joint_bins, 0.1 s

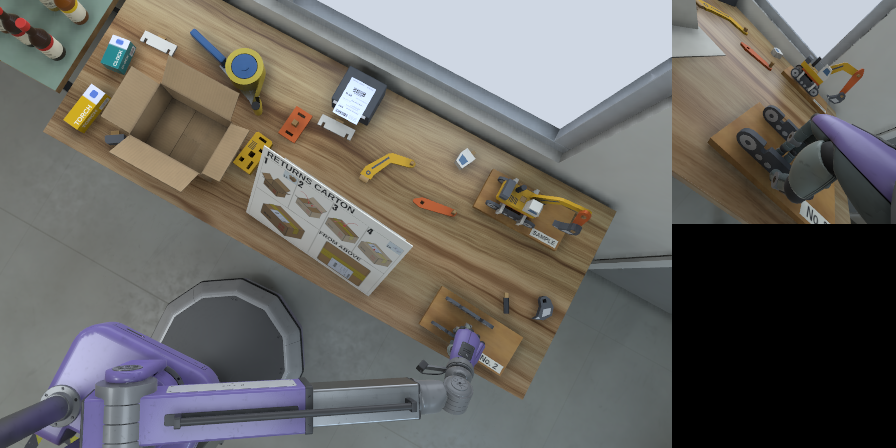R joints 64 77 216 37 -59 -77, 462 -613 56, 2 -6 -100, 100 -4 2, 17, tips 15 32 122, 23 64 123, 6 63 123, -8 31 78, -18 32 69. Torso joints 694. Base. Camera 467 -245 1416, 10 4 -99, 43 -90 1

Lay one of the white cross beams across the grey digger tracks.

128 129 127 128 127 129 47 128 128 128 128 128 128 128 128 128 128 128 128 128 128 128 128 128 128 128
